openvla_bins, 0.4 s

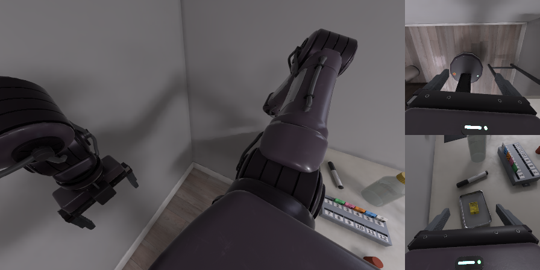R 479 69 684, 59 76 26, -56 62 -54, 110. L -224 168 371, 0 72 70, 57 -57 59, 110. Base. Camera 1466, 0 -72 -70

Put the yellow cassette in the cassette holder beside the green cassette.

139 130 123 115 116 121 255 128 128 128 128 128 128 255 128 128 128
